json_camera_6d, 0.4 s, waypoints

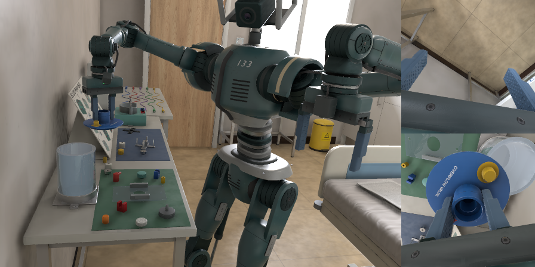R -300 -54 1069, -7 95 31, -80 13 -58, 39. L 241 38 667, -8 95 29, 60 28 -75, 110. Base. Camera 544, 8 -95 -30
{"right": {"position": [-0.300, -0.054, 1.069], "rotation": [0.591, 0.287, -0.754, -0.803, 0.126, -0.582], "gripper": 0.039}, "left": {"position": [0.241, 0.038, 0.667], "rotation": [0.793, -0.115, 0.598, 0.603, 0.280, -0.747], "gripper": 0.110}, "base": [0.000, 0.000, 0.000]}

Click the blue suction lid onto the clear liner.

{"right": {"position": [-0.361, -0.035, 1.030], "rotation": [0.865, 0.211, -0.455, -0.496, 0.228, -0.838], "gripper": 0.029}, "left": {"position": [0.241, 0.038, 0.667], "rotation": [0.793, -0.115, 0.598, 0.603, 0.280, -0.747], "gripper": 0.110}, "base": [0.000, 0.000, 0.000]}
